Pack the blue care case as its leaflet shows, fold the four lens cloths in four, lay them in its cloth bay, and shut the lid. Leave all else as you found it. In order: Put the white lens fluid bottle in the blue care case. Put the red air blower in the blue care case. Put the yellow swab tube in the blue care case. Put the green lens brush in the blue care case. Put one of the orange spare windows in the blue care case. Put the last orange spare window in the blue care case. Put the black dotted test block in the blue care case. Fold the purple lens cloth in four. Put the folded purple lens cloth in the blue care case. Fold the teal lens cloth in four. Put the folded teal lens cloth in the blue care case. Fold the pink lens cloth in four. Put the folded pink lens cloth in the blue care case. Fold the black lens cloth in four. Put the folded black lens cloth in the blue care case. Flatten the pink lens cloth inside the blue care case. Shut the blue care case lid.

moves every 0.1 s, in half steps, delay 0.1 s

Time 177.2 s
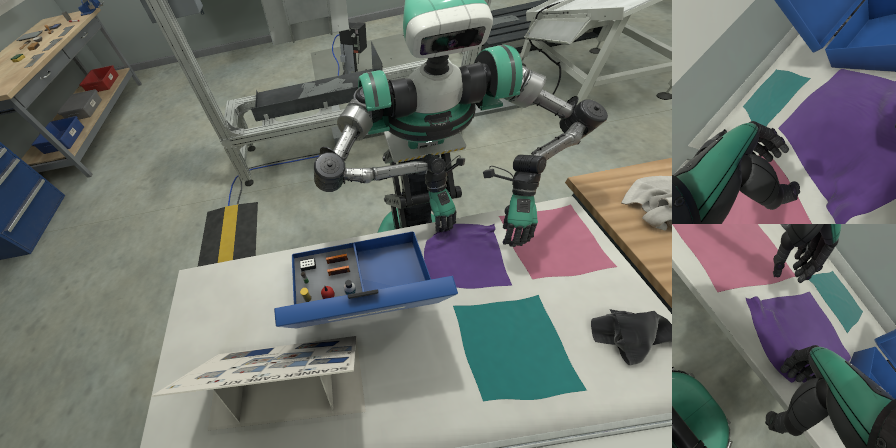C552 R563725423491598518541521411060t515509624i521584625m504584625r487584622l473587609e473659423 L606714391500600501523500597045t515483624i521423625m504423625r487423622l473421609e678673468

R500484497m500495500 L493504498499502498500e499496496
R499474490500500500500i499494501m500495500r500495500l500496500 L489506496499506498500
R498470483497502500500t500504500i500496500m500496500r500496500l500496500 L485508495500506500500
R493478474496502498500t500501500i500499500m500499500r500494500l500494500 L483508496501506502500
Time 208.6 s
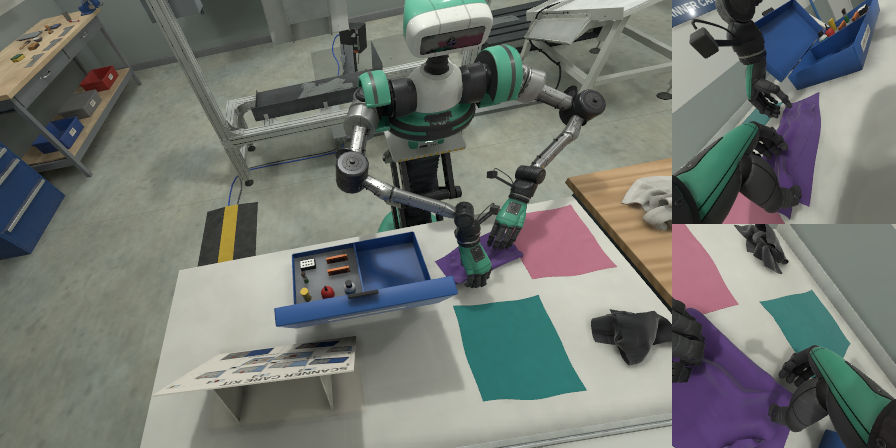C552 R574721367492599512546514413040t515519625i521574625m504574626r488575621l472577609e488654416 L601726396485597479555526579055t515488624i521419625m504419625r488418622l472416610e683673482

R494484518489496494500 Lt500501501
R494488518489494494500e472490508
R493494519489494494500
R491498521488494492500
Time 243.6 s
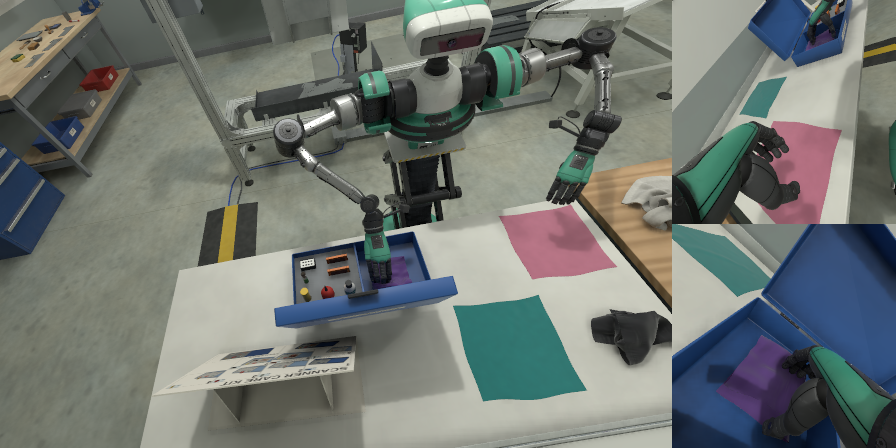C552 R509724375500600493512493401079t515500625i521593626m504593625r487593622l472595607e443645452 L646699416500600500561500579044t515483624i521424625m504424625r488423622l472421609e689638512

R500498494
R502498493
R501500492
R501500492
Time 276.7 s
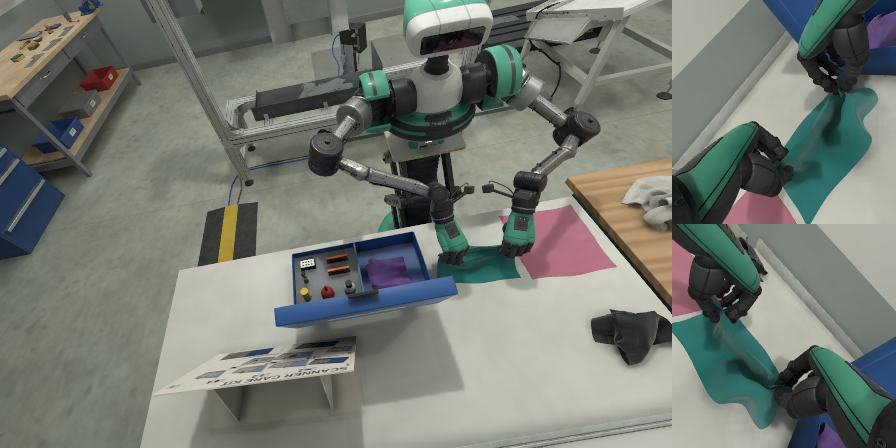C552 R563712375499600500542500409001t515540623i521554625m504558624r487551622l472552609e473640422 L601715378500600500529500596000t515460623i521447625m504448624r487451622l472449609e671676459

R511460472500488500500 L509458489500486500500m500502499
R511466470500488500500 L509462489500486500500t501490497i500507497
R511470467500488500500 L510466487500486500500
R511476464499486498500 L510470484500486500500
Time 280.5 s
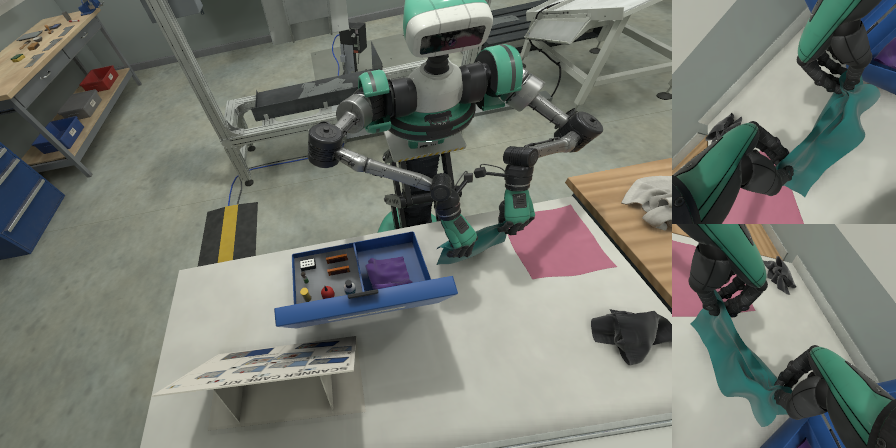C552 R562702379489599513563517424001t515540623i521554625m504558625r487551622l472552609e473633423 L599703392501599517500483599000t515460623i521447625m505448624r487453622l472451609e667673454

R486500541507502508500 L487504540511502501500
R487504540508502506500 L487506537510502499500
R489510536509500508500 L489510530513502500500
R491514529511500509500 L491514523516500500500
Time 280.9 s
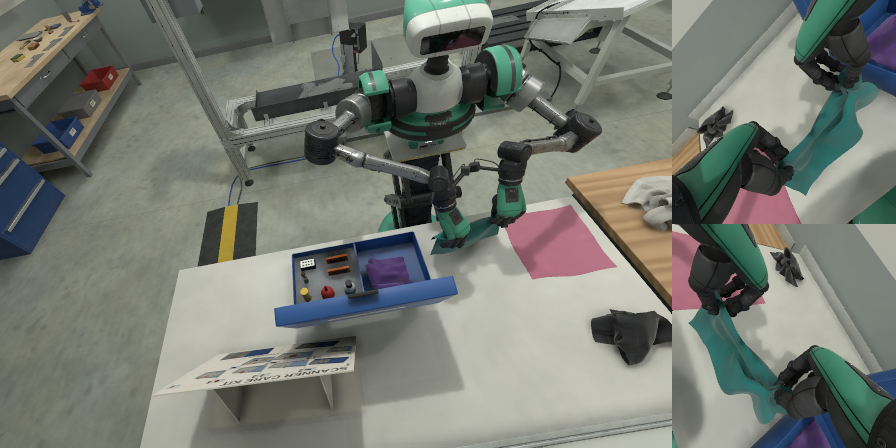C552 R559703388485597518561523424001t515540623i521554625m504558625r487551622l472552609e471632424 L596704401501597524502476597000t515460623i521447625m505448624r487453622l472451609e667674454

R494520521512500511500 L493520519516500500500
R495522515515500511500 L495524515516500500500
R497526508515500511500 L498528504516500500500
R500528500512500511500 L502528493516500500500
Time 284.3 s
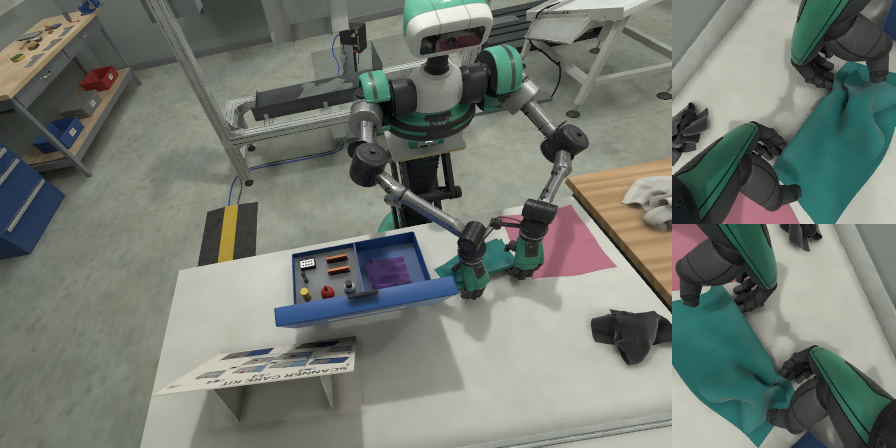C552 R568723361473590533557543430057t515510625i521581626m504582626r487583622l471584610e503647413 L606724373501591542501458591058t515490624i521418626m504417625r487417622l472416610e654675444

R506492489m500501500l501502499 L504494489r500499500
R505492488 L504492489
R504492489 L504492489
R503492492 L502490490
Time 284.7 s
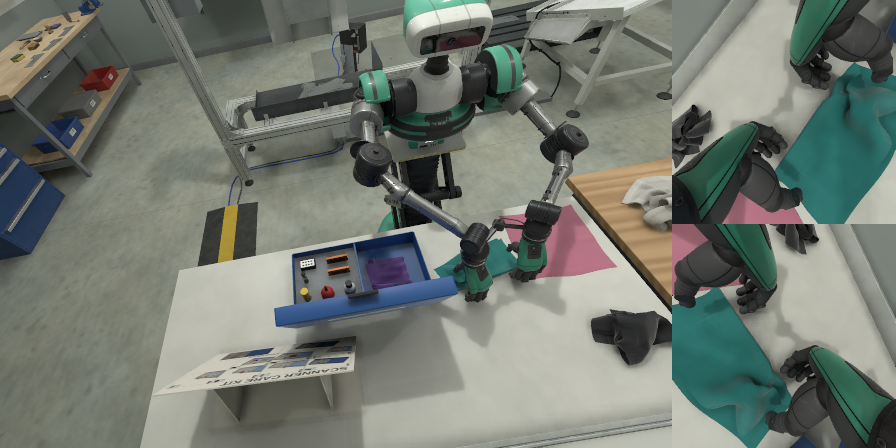C552 R569722358473590533557543430059t515510624i521584626m504585625r488584622l472587609e506647413 L606723370501591542501458591060t515491624i521416626m504415625r488415622l472413609e653674442

R503486495 L502486493
R500480494 L502482496
R500472497 L502472499
R500464500 L500464500
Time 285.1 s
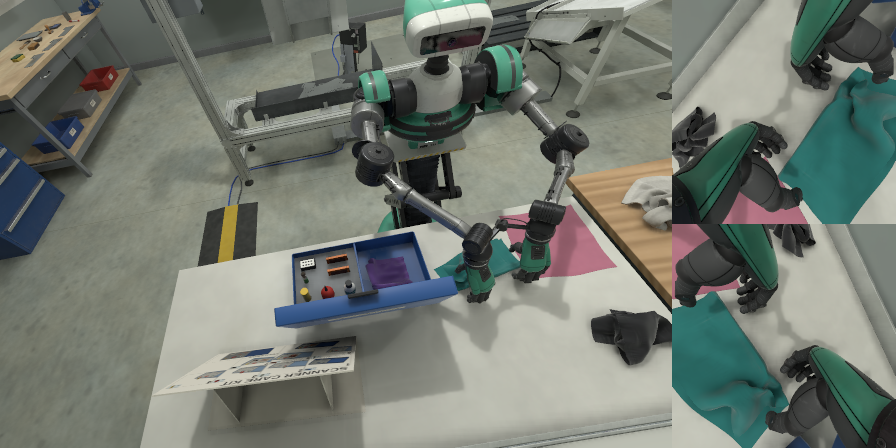C552 R569719357473590533557543430059t515510624i521584626m504585625r488584622l472587609e506646413 L607720369501591542501458591060t515491624i521416626m504415625r488415622l472413609e653673441

R500458503 L500458503
R498458504 L498460504
R498464507 L498464507
R498470507e491478502 L498470507
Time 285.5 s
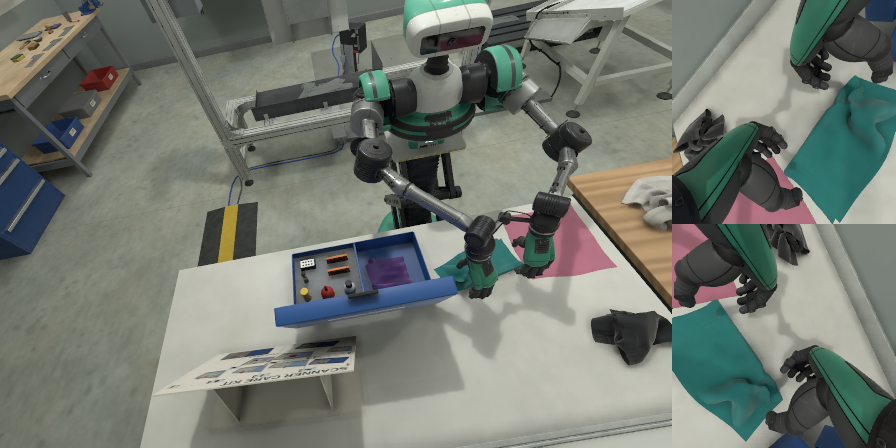C552 R569711357473591533557542430059t515510624i521584626m504585625r488584622l472587609e505642413 L607712369501591542501458591060t515491624i521416626m504415625r488415622l472413609e653670441

R498484504
L498494501
R500500500
hold
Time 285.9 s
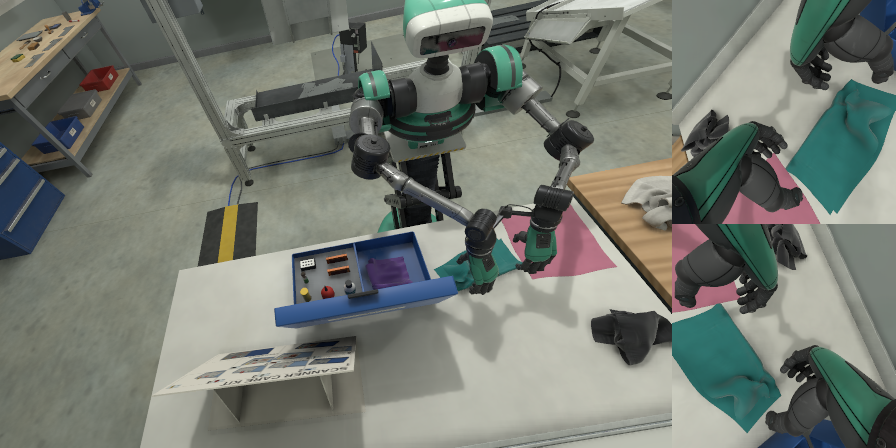C552 R569708358473590533557543430059t515510624i521584626m504585625r488584622l472587609e504640413 L606709370501591542501458591060t515491624i521416626m504415625r488415622l472413609e653670441

R500500503499500498500
R498500504495502497500 L500502506496502501500
R495502507492502494500 L496504511490504501500
R494506511488504492500 L493506517483506502500
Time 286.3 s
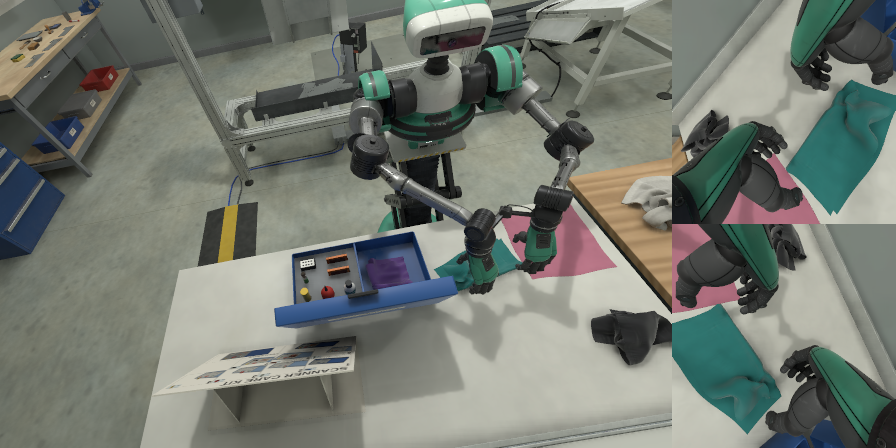C552 R569708358474592531557540428059t515510624i521584626m504585625r488584622l472587609e501640413 L606709370501591541502459591060t515491624i521416626m504415625r488415622l472413609e655671442

R490508513482504489500 L491508521479508503500e536510530
R490510516481504487500 L493510522477508504500
R492510518480504486500 L492510525477508504500
R492512518480504486500 L491510523477508504500
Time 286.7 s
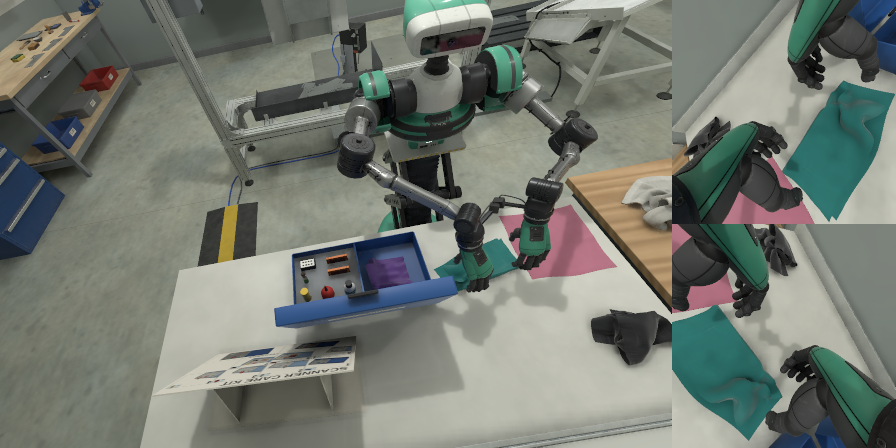C552 R567710361483596520558527423059t515510624i521584626m504585625r488584622l472587609e490638415 L605711374501596526508474596060t515491624i521416626m504415625r488415622l472413609e662673448

R490512516480504486500 L491510523477508504500
R490510516480506486500 L491510523477508504500
R490512516480506486500 L491512526476508502500
R492512518481504484500 L491512526474508504500
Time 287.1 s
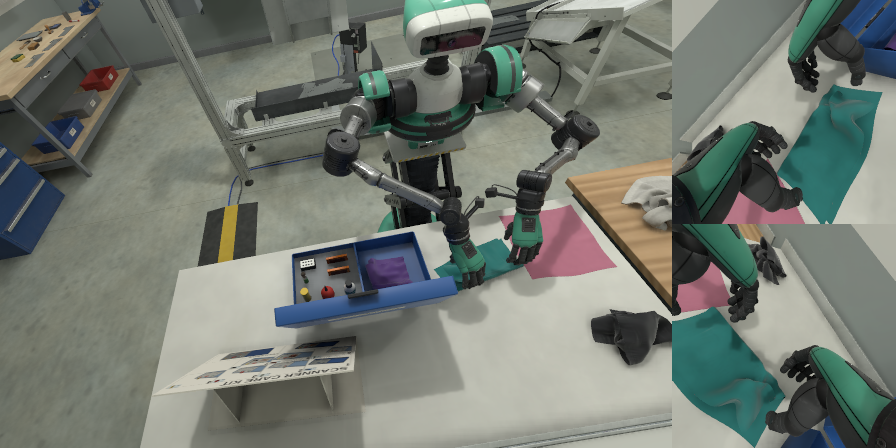C552 R566712363493600506556509418059t515510624i521584626m504585625r488584622l472587609e481638418 L603714378500600510514490599060t515491624i521416625m504415625r488415622l472413609e668676456

R490514519483504486500 L492512525474510504500
R489514518481504487500 L493512522477510504500
R490518516481504487500 L491516521479508503500
R495526512485502489500 L493526517483506502500
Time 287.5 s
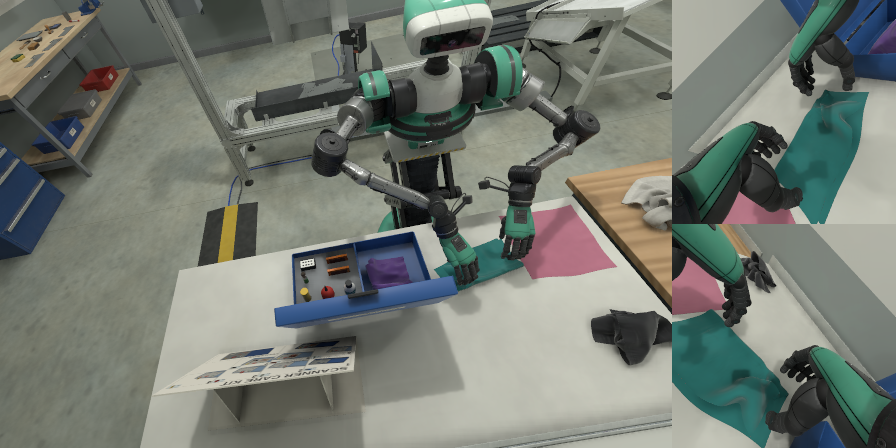C552 R564715367503600493554492416059t515510624i521584626m504585625r488584622l472587609e473642421 L601716382498600492520508598060t515491624i521416626m504415625r488415622l472413609e673678465

R498534507489502494500 L496534511489504502500
R497536503495500497500 L500536506493500504500
R498534501496500498500 L501534502494500502500
R499526498 L500526500
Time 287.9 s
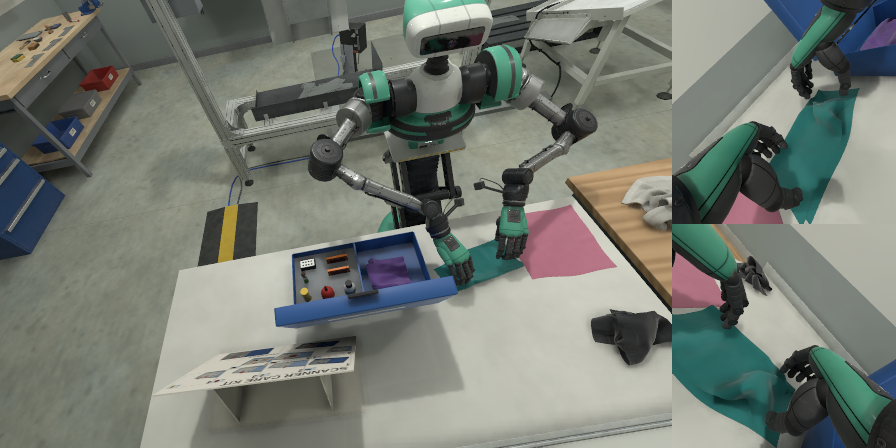C552 R564722368508599486553484416059t515510624i521584626m504585625r488584622l472587609e472648422 L600723384496599484522516596060t515491624i521416625m504415625r488415622l472413609e674681469

R500518500 L500518500
R500508500499500498500
L500504500
hold
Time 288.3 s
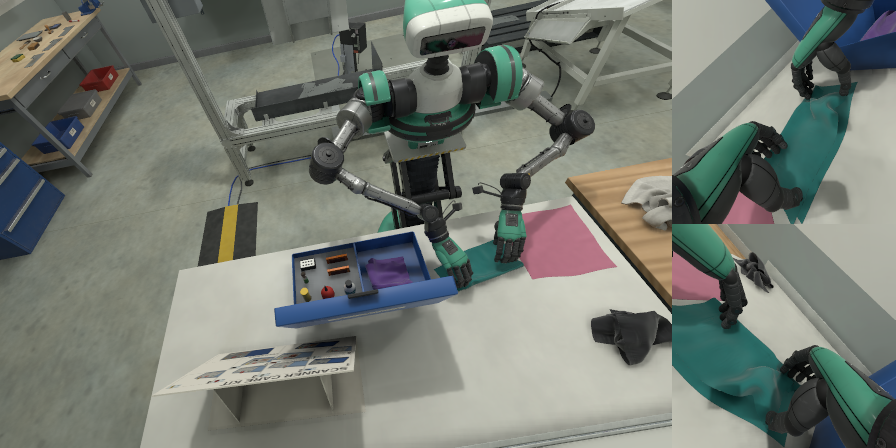C552 R564725367509598485552483417059t515510624i521584626m504585625r488584622l472587609e472650422 L600726384496599483522517596060t515491624i521416625m504415625r488415622l472413609e674682469

hold
R498502501496500498500t500499500
R498500501495500497500 L500502500
R496500501
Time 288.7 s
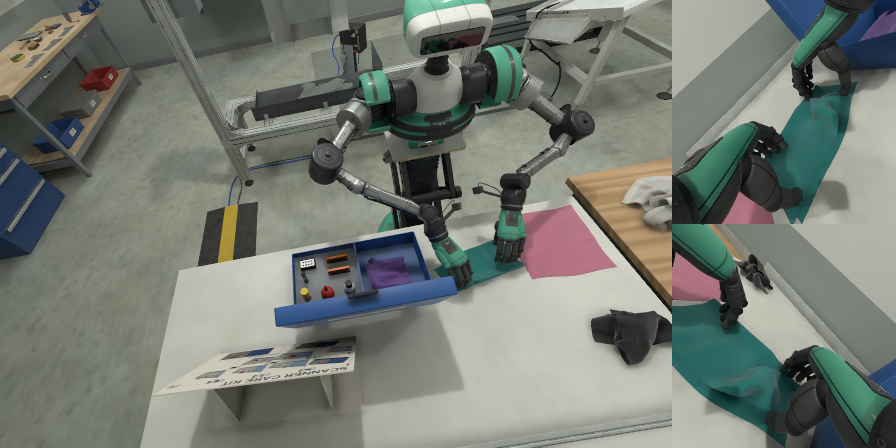C552 R564725368510598483552480417059t515510624i521584626m504585625r488584622l472587609e471651423 L600726384496599484522517596060t515491624i521416625m504415625r488415622l472413609e674682469

R493502498
R489502496
R485502495
R482502494e490494506
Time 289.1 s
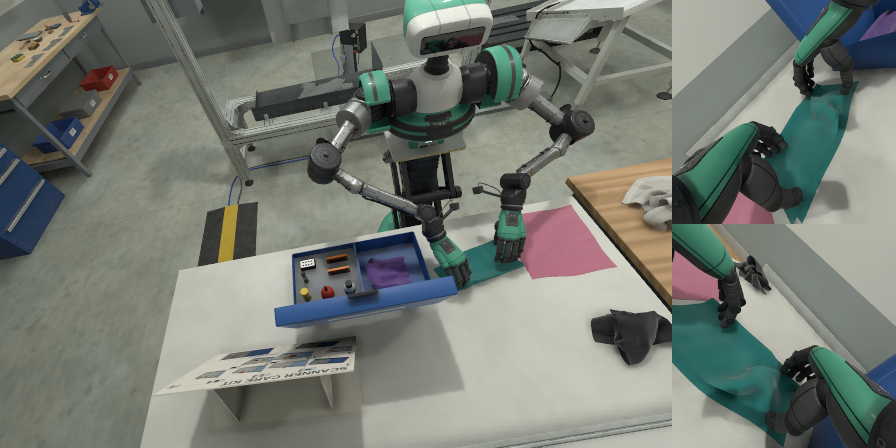C552 R562725367510598483552480417059t516510624i521584626m504585625r488584622l472587609e470651424 L600726384496599484522517596060t515490624i521416625m504415625r488415622l472413609e674682469

R481502493t498498501e490494506
R481502493e490496506
R482502494e490498506
R485504495e490498506
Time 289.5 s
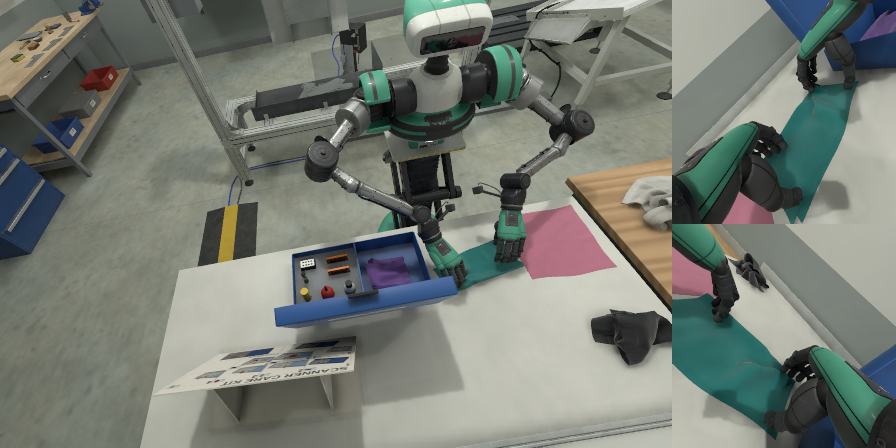C552 R559725366510598483552480417059t516510625i521584626m504585625r488584622l472587609e468649425 L600726384496599484522517596060t515490624i521416625m504415625r488415622l472413609e674682469

R488504495i500499500r500499500l500498500
Rt498503499i500497500m500498500r500494500l500494500 Lt499501500
Rt498507499i500495500m500497500
R496504498497500500500t498510499i500494500m500496500r500495500l500496500 Lt498502500
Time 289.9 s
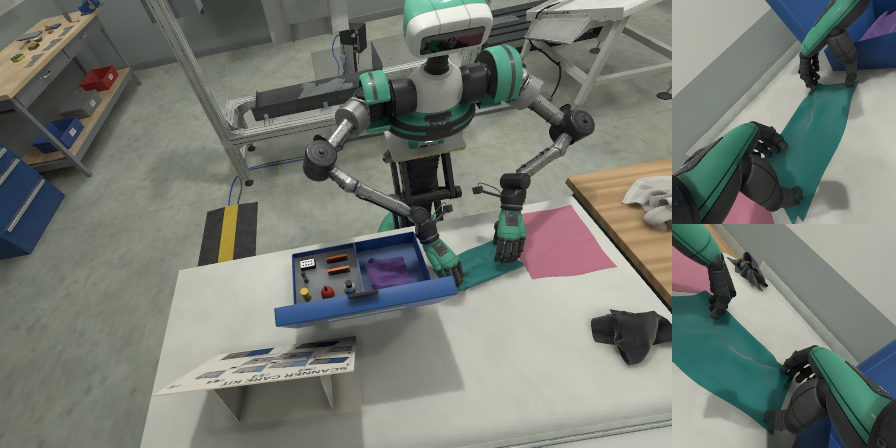C552 R558725366510598483552480417054t517513625i521581626m504583625r488580622l472581609e467649425 L600726384496599484522517596059t516490624i521416625m504415625r488415622l472413609e674682469

Rt498507499i500494499m500495499r500495500l500496500
Rt498503500m500495500r500494500l500494500
Ri500497500m500495500r500494500l500494500 Lt498502500
Rt499499500r500495500l500495500 Lt498503500
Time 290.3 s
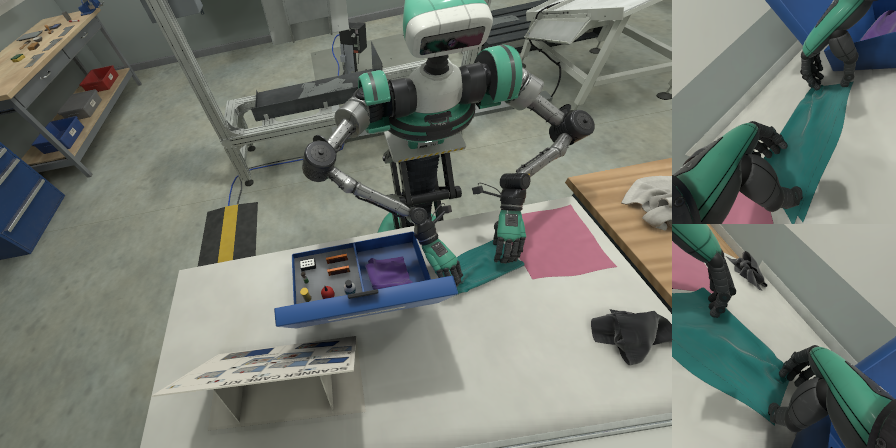C552 R557725366511598482552479417041t516520624i521575625m504577625r488573622l472575609e467650425 L600726384496599484522517596059t515490624i521416625m504415625r488415622l472413609e674682469

Rm500498500l500496500 Lt498504500i500499500m500499500r500499500
R503488500i500498500m500498500r500497500 L500490500t498510500i500494500m500494500r500494500l501497500
R503474500l500498500 L501472502t498511500
R506460500500502500500t500499500i500502500m500501500r500502500l500503500 L507452502t500507500
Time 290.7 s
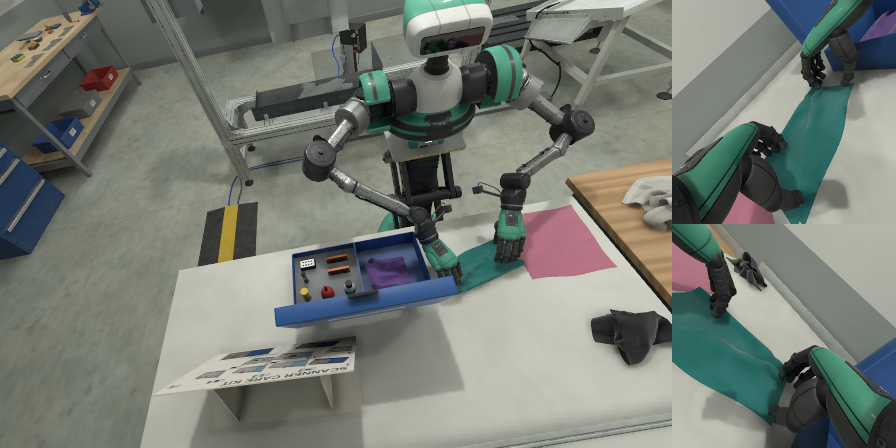C552 R557723366511598482552479417039t515519624i521573625m504574625r488569622l472571609e466649426 L600724384496599484522517596072t514498625i521411626m504411625r487411622l473410609e674681469

R510456502502506499500t500493500i500508500m500507500r500512500l501510500 L517442504t501499500l500498499
R515464503502516499500t500490500i500511500m500510500r500512500l501512500 L541450507502500499500e530460516
R518480503504526499500r500512500 L570468514504502499500t501497500e543448537
R521492503504532499500r500506500l500504500 L589482518507504499500e548442553
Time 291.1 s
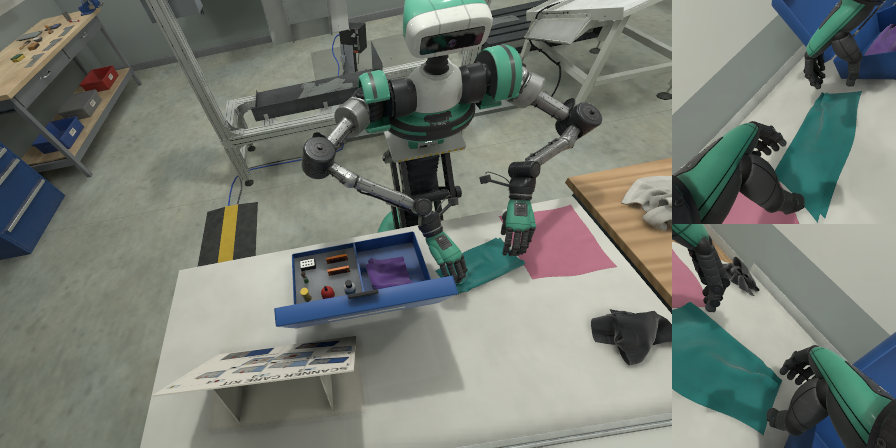C552 R560716366509598482543480412058t515510624i521583625m504583625r488582622l473583609e468646424 L608714386497599485523516596073t514498625i521410626m504410625r488409622l473411609e679674473

R521498503504534499500l500504500 L596488520509504498500
R521496503504534499500 L599488520509504498500
R518496503504534499500l500502500 L599488520509502498500
R518496503504534499500 L599490520509502498500
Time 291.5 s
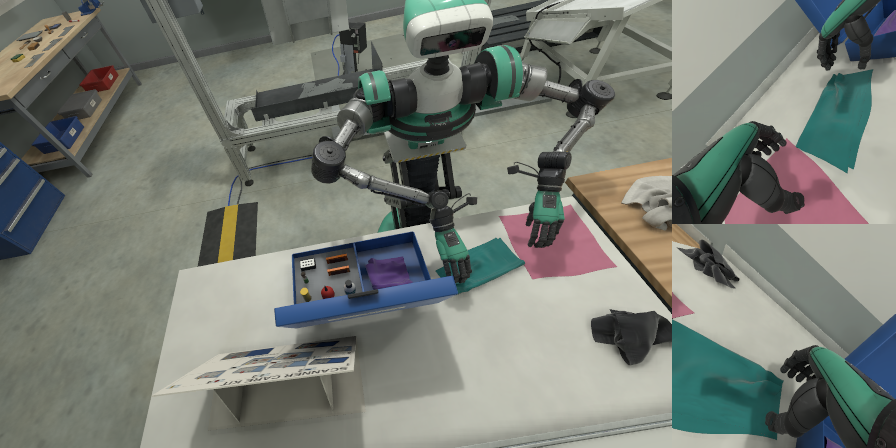C552 R564715367506599484520483404060t515509624i521584625m504584625r488585622l473587609e476648420 L628712390498599490525510596072t515497625i521410626m504410625r488409622l473411609e687662485

R518498503504536499500 L596490520507504499500
R520496501504536499500 L595490518506504498500
R520498504504534499500 L591490520506502498500
R518496503504534499500 L584492518509502498500
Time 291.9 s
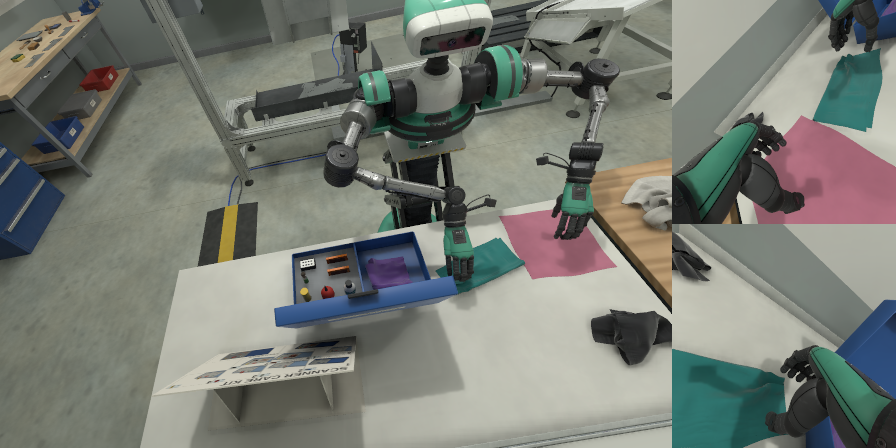C552 R567715367503599486495486401060t515509624i521584625m504584625r488585622l473587609e485649416 L647710395499600495527506596072t515497625i521410626m504410625r488409622l473411609e690652496

R518498503504536499500 L574492515
R520498501504536499500 L561492513506502498500
R520498501503534497500 L554494511
R518496503505534496500 L543496507504502499500
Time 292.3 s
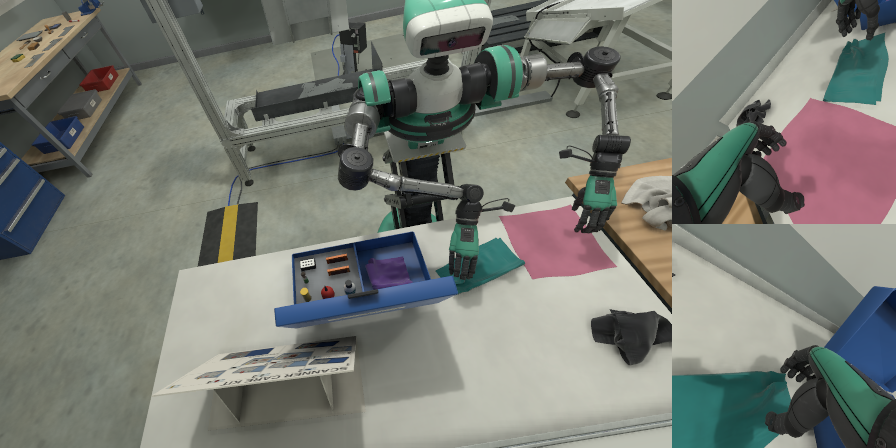C552 R571715368502599489471490405060t515509624i521584625m504584625r488585622l473587609e495651414 L661708397500600498529502596072t515497625i521410626m504410625r488409622l473411609e691647501

R518496503506534498500 L533496508
R518496503504534499500 L520496504
R518498503504534499500
R518498503504534499500
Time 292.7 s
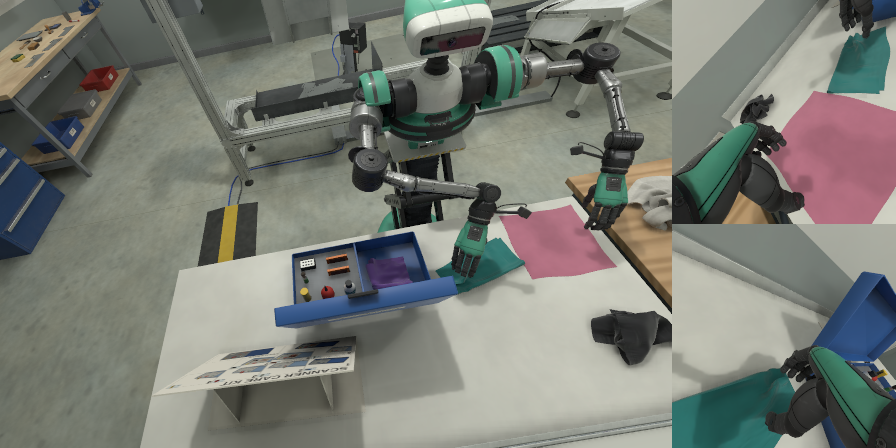C552 R575714368501600492448494415060t515509624i521584625m504584625r488585622l473587609e505653413 L666708399500600500529500596072t515497625i521410626m504410625r488409622l473411609e691646502

R518498503504534499500
R518496503504536499500
R518496503504536499500
R518496503504534499500
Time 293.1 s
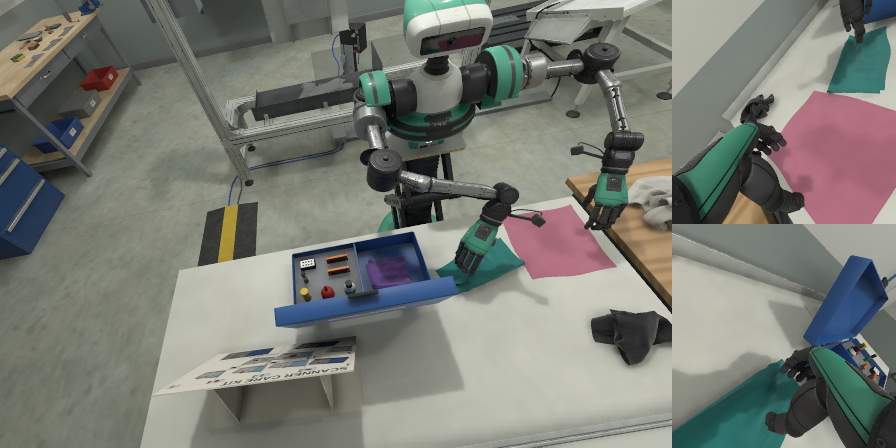C552 R579714369500600496428497430060t515509624i521584625m504584625r488585622l473587609e516654414 L666708398500600500529500596072t515497625i521410626m504410625r488409622l473411609e691646502

R518498503503532497500
R515498503503530497500
R513498502503526497500
R511498501504522499500
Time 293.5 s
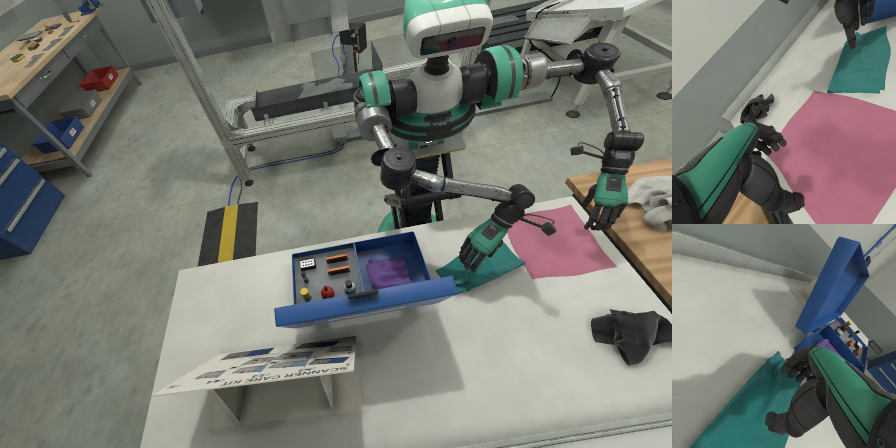C552 R582713369501600498415500447060t515509624i521584625m504584625r488585622l473587609e525656415 L666708398500600500529500596072t515497625i521410626m504410625r488409622l473411609e691646502

R511498501503520500500
R508498501502516499500
R506498500502514499500
R503498500
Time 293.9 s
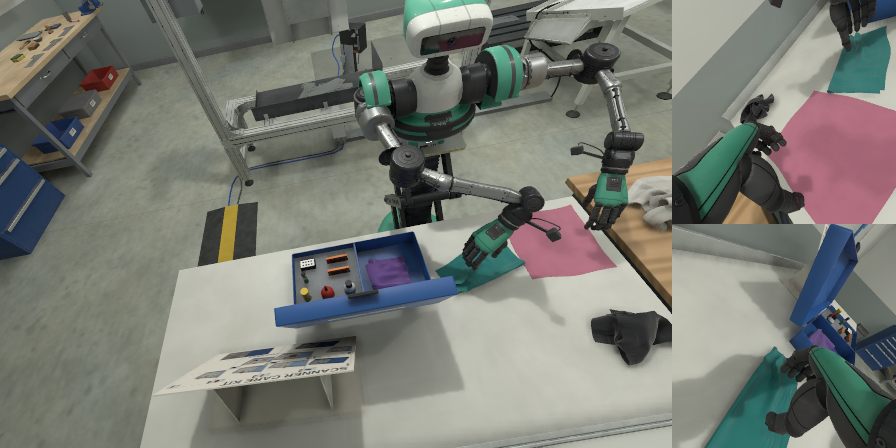C552 R584713370501600500409501458060t515509624i521584625m504584625r488585622l473587609e530656417 L666708399500600500529500596072t515497625i521410626m504410625r488409622l473411609e691646502

R501498502500504500500
hold
hold
R500512500
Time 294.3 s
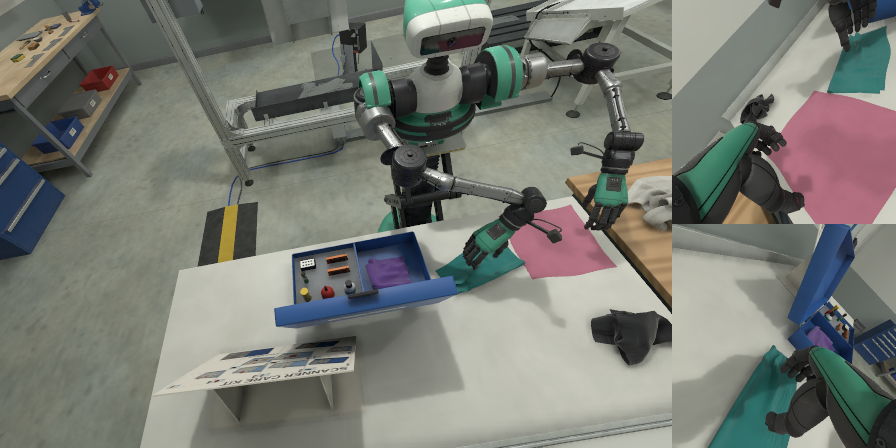C552 R584713370501600500409501460060t515509624i521584625m504584625r488585622l473587609e531656417 L666708398500600500529500596072t515497625i521410626m504410625r488409622l473411609e691646502

R501524502
R501532502500502500500
R501534502
R501534502
